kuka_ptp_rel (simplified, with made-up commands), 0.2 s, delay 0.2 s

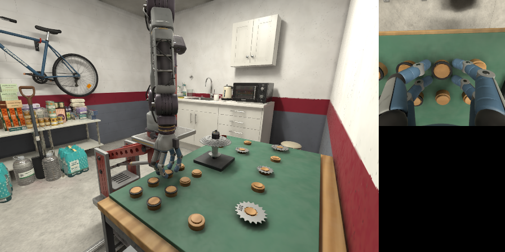R joints 40 26 137 0 17 -130, 573 -236 37, 0 0 -100, 0 100 0, 39, tips 18 -28 146, 18 27 146, -18 27 146, -18 -27 146. Torso joints 391. Camera 994 -657 359, -59 77 -24, 80 61 1

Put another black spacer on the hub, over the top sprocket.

PTP_REL {A1 0.03, A2 0.02, A3 0.04, A4 0.00, A5 -0.06, A6 -0.03}
GRIP(35.6)
SET_thumb({thumb_x 0.0, thumb_y 3.0, thumb_z -0.1})
SET_index({index_x 0.0, index_y -3.3, index_z -0.1})
SET_middle({middle_x 0.0, middle_y -3.4, middle_z -0.1})
SET_ring({ring_x 0.0, ring_y 3.6, ring_z -0.5})
